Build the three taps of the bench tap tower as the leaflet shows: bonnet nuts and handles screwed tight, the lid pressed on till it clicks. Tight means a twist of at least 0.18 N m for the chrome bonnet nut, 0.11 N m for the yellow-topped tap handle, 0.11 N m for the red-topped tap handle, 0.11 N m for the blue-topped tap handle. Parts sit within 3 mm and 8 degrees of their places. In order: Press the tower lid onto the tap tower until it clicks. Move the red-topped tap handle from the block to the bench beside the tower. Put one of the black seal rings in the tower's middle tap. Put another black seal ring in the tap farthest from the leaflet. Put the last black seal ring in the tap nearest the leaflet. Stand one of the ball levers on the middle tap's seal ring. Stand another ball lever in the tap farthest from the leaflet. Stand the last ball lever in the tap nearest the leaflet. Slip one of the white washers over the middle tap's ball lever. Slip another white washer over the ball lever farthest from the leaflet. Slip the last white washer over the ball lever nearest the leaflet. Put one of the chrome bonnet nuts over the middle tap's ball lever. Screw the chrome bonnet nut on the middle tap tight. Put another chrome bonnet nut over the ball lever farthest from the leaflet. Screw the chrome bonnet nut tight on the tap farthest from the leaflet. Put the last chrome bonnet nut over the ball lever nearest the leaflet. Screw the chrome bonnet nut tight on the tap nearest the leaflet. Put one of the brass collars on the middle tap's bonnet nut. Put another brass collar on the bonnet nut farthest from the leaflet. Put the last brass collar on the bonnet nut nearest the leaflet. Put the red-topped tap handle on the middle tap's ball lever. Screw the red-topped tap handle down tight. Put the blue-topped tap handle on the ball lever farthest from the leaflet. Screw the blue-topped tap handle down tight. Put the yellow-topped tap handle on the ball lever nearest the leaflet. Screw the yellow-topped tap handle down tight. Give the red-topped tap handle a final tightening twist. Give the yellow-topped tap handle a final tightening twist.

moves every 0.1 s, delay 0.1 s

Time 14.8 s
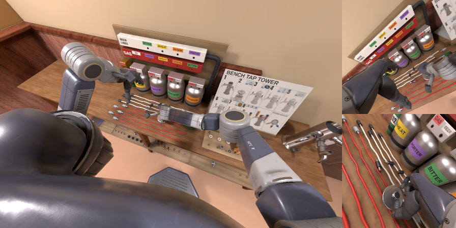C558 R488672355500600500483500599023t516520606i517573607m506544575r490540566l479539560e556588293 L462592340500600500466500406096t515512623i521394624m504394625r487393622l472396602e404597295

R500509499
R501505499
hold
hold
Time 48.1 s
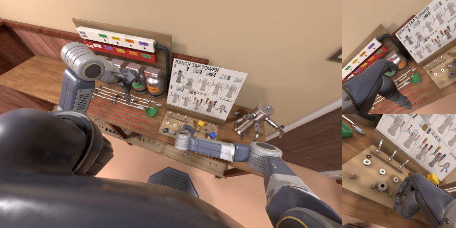C558 R523670320500600501543500590003t518533607i519558608m507543568r490540561l479540555e587605272 L462592340500600500466500406096t515512623i521394624m504394625r487393622l472396602e403598295

R524447496499508500500m500500497r500501498l500501498e519486501
R535450495499509500500e525487494
R545457494500510500500e530487487
R552464494500511500500m500501499r500501499l500501499e532487481
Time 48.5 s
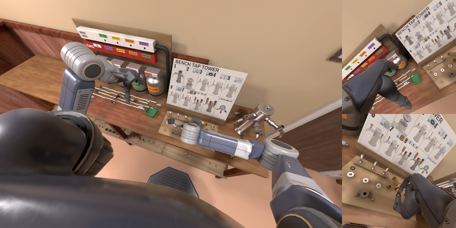C558 R535648319499600500554500584003t518533607i519558608m507543565r490541558l478541553e598599269 L462592340500600500466500406096t515512623i521394624m504394625r487393622l472396602e404597295

R556470493500512499500e532488475
R559476492500513499500e531488470
R560481492500513500500e530488466
R561484492499513500500e527489463
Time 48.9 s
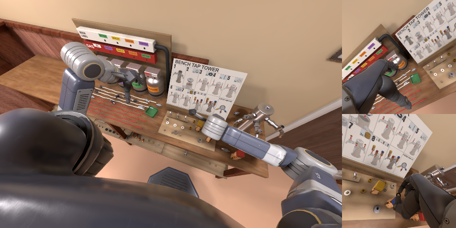C558 R560636316500600501569500573003t518533607i519558608m507544564r490542558l478542552e611594256 L461592340500600500466500406096t515512623i521394624m504394625r487393622l472396602e403598295

R561487492499512500500e523489462
R562489492500512499500e520489461
R562492492500511499500e516489461
R562494492500510500500e512489462
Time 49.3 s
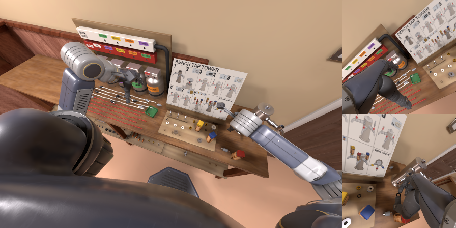C558 R587630313500600500581500559003t518533607i519558608m507544564r490542558l478542552e620589238 L461592340500600500466500406096t515512623i521394624m504394625r487393622l472396602e403597295

R559495493500509500500e509490466
R553497493500507500500e505492472
R541498494500505499500e503494480
R527499496500503499500e501497489
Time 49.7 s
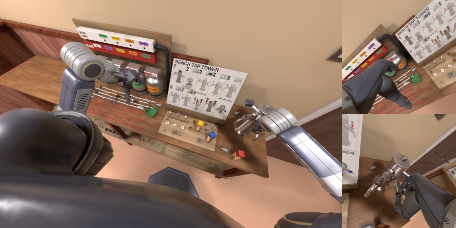C558 R612629310499600500587501549003t518533607i519558608m507544564r490542558l478542552e623585225 L461592340500600500466500406096t515512623i521394624m504394625r487393622l472396602e403598295

R514499498e501498494
R505500499
hold
hold
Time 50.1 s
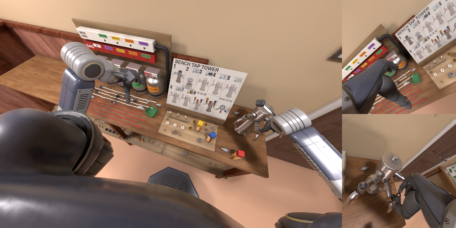C558 R618629309500600500588500547003t518533607i519558608m507544564r490542558l478542552e623585223 L461592340500600500466500406096t515512623i521394624m504394625r487393622l472396602e403597295

R499499499
hold
R499500499
R498506499
R497512499
R498512499
